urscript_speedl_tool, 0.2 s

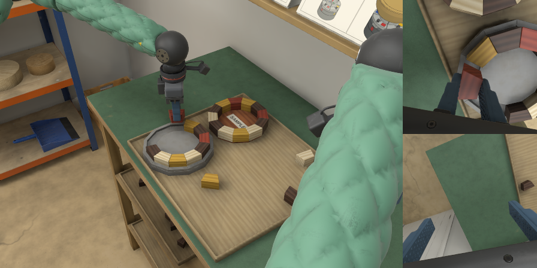R 222 487 439, 0 100 0, -42 0 91, 110. L -97 740 947, -1 100 0, 4 0 -100, 27. Camera 823, -2 66 75, 100 4 0

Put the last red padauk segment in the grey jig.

speedl(in_tool([0.003, -0.002, -0.002, 0.00, 0.00, 0.00]), a=5) # right
rq_move(0) # right
speedl(in_tool([0.002, 0.004, 0.044, 0.00, 0.00, 0.00]), a=5) # left
rq_move(255) # left
